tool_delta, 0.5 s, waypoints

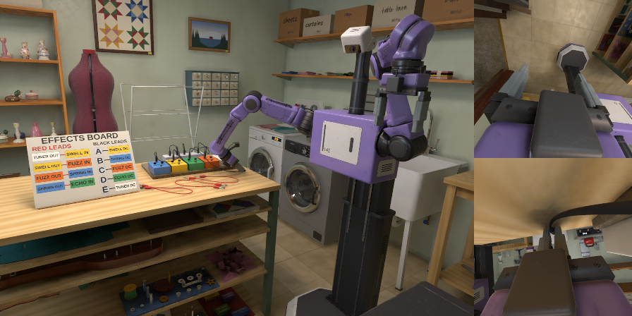R 42 532 1726, 66 67 35, -47 0 88, 11. L 406 110 783, 0 100 0, -50 0 86, 94. Base. Camera 1413, 1 26 97, 100 -3 0

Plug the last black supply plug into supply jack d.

R455529423525539534490 L500500500 B500500500
